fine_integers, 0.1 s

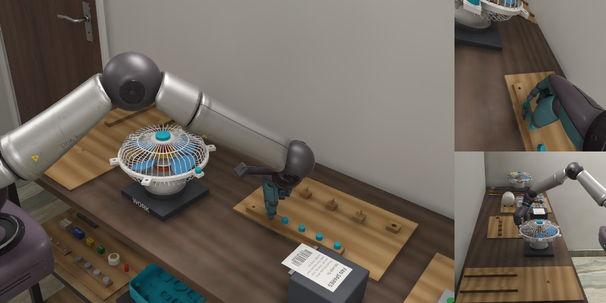R 580 -299 38, 0 0 -100, 71 70 0, 12, tips 15 28 124, 16 66 125, 6 44 74, -10 41 66, -22 39 60. Base. Camera -213 -782 751, 68 52 -52, 63 -78 3
58018,-29921,3816,12108,28981,33,1230,1496,2758,12416,1555,6565,12523,627,4410,7441,-998,4055,6631,-2155,3913,5977,0,0,0

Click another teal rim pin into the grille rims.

58017,-29926,3790,12104,28978,26,1070,1503,3002,12416,1549,6381,12524,622,4418,7352,-1000,4058,6648,-2131,3914,5979,1,8,1
